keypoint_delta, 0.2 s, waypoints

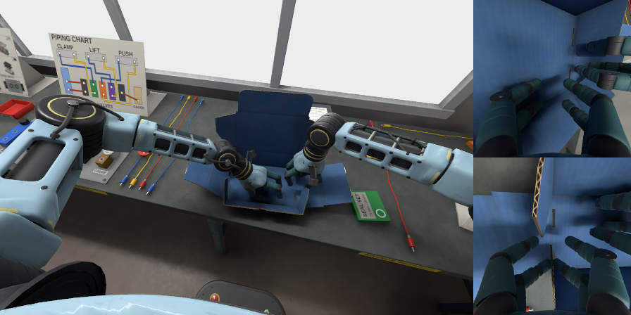R 204 536 333, -4 100 1, -99 -4 13, 37, tips 19 -27 131, 19 27 131, -19 7 126, -19 -7 125. L 113 548 293, 66 74 -9, 74 -67 -10, 31, tips 19 24 131, 19 -23 131, -19 -23 131, -19 24 131. Base. Head 11 52. Camera 579, 0 78 62, 100 0 0

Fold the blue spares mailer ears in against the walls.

R499506498496501499504501498t500500500i500500500m500486492r500514492 L499509500516485497481516501t500501500i500477502m500476502r500500500 B500500500
